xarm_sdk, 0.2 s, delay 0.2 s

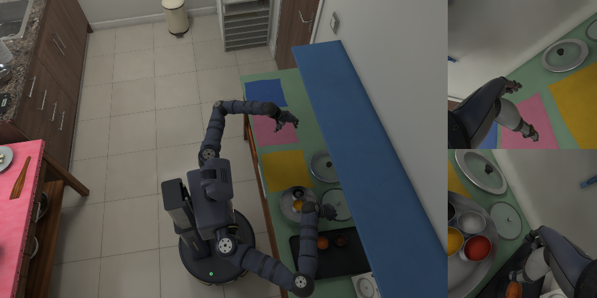R 554 -176 898, 7 -25 -97, 96 27 0, 49, tips 15 3 125, 15 91 126, 6 43 74, -10 40 66, -22 39 59. L 530 339 953, 0 0 -100, -100 0 0, 96, tips 15 12 123, 21 -106 124, 4 -106 125, -13 -107 122, -28 -104 102. Base. Camera 52 -527 2378, 7 50 -86, 97 -23 -6
right.set_servo_cartesian([553.8, -176.5, 897.7, 179.9, 14.8, 105.6])
right.set_gripper_position(434)
right.move_thumb(14.8, 2.9, 124.7)
right.move_index(14.8, 90.7, 125.6)
right.move_middle(6.1, 43.2, 74.1)
right.move_ring(-9.7, 40.4, 65.7)
right.move_little(-21.5, 38.7, 59.1)
left.set_servo_cartesian([530.0, 339.4, 953.0, 180.0, 0.0, -90.0])
left.set_gripper_position(850)
left.move_thumb(15.1, 12.0, 123.1)
left.move_index(21.1, -105.7, 124.2)
left.move_middle(4.0, -106.2, 125.3)
left.move_ring(-12.5, -106.9, 121.5)
left.move_little(-28.1, -104.4, 102.2)
base.move(0.0, 0.0, 0.0)

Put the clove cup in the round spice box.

right.set_servo_cartesian([595.2, -251.6, 895.1, 179.8, 15.1, 97.6])
right.set_gripper_position(436)
right.move_thumb(14.9, 2.6, 124.6)
right.move_index(14.8, 90.9, 125.6)
right.move_middle(6.1, 43.3, 74.2)
right.move_ring(-9.7, 40.4, 65.5)
right.move_little(-21.0, 38.7, 58.7)
left.set_servo_cartesian([530.0, 339.9, 952.8, 180.0, 0.0, -90.0])
